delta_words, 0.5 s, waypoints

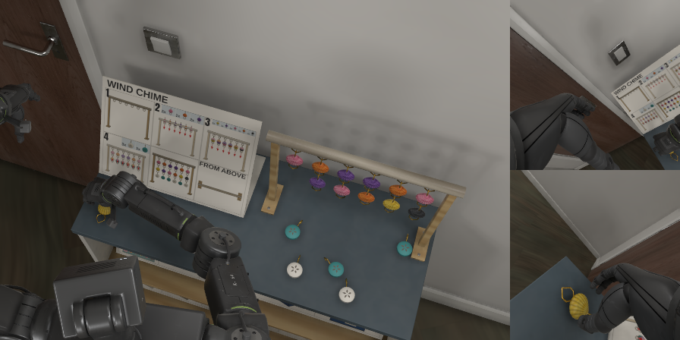R -399 1651 723, 5 99 13, -94 0 33, 44, tips 13 11 105, 20 67 106, 5 67 105, -9 33 55, -18 33 50. L -468 1218 726, 0 100 0, -15 0 -99, 81, tips 13 10 103, 18 -89 104, 3 -90 105, -11 -90 102, -24 -88 86. Base. Camera 2455, 0 90 44, 100 0 0

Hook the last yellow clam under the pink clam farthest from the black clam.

R right 1 down 27 ccw 1 open 5t500497500i500503500m500503500r500500500l500500500 L tipaway 0 B500500500
